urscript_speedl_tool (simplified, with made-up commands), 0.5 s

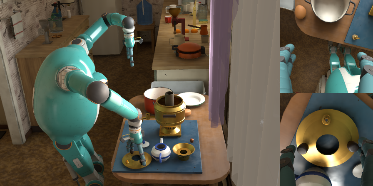R -75 1035 1452, -1 100 0, -48 -1 88, 126, tips 0 -75 146, 12 74 147, -12 75 146. L -97 734 2032, 1 100 0, 11 0 -99, 126, tips 0 75 145, 12 -74 147, -12 -74 147. Camera 1085, -2 43 90, 100 6 0

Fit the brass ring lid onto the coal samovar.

right: speedl(in_tool([-0.001, 0.001, 0.000, 0.00, 0.00, 0.00]), a=5)
right: rq_move(50)
right: set_thumb([0.000, 0.021, 0.002])
right: set_index([0.000, -0.019, 0.003])
right: set_middle([0.000, -0.020, 0.002])
left: speedl(in_tool([0.000, 0.000, 0.000, 0.00, 0.00, 0.00]), a=5)
left: rq_move(0)
left: set_thumb([0.000, 0.000, 0.000])
left: set_index([0.000, 0.000, 0.000])
left: set_middle([0.000, 0.000, 0.000])
